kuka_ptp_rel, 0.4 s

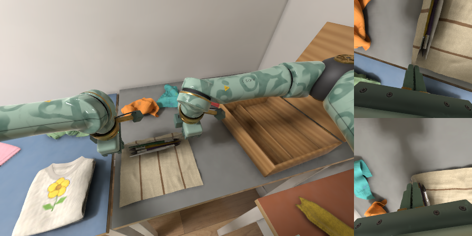R joints 105 37 -99 118 -137 95 146, 497 -127 58, 26 1 -97, -97 2 -26, 2. L joints 103 31 -97 115 102 -98 25, 498 99 58, 25 0 -97, -97 2 -25, 2. Torso joints 222. Base. Head -14 46. Camera 197 -20 457, 68 -17 -72, -25 -97 0

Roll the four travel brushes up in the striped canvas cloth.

R: PTP_REL {A1 0.15, A2 0.12, A3 -0.36, A4 1.22, A5 -1.33, A6 0.26, A7 1.12}
R: GRIP(0.1)
L: PTP_REL {A1 0.01, A2 0.27, A3 -0.31, A4 1.43, A5 -1.31, A6 -0.05, A7 1.36}
L: GRIP(0.0)
